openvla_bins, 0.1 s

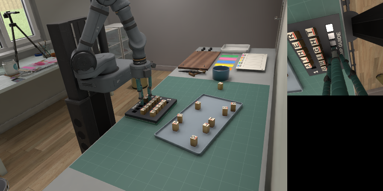R 5 23 1103, 11 89 44, -99 9 7, 36. Base. Camera 546, -11 -89 -44

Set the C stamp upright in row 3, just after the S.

127 119 124 128 128 128 72 128 128 128
